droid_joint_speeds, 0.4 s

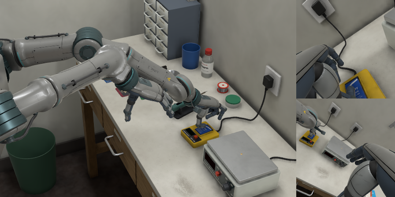R joints 140 28 59 103 86 62 -145, 543 0 319, 0 0 -100, 95 32 0, 93, tips 15 -10 122, 21 103 119, 4 105 123, -13 105 119, -28 101 98. L joints 103 5 -2 50 -44 -20 74, 765 304 42, 13 -1 -99, -86 -50 -11, 30, tips 16 -14 108, 16 -81 109, 7 -36 87, -9 -32 78, -18 -32 70. Torso joints 806. Camera 563 -1080 1148, -1 81 -58, 100 2 0

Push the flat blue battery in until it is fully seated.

[-0.01, -0.01, 0.00, -0.02, 0.00, 0.00, -0.01, 0.00, 0.000, 0.000, 0.000, 0.000, 0.000, 0.000, 0.000, 0.000, 0.000, 0.000, 0.000, 0.000, 0.000, 0.000, 0.000, -0.19, 0.01, 0.04, -0.21, 0.04, -0.05, -0.04, 0.68, 0.000, 0.000, 0.000, 0.000, 0.000, 0.000, 0.000, 0.000, 0.000, 0.000, 0.000, 0.000, 0.000, 0.000, 0.000, 0.000]
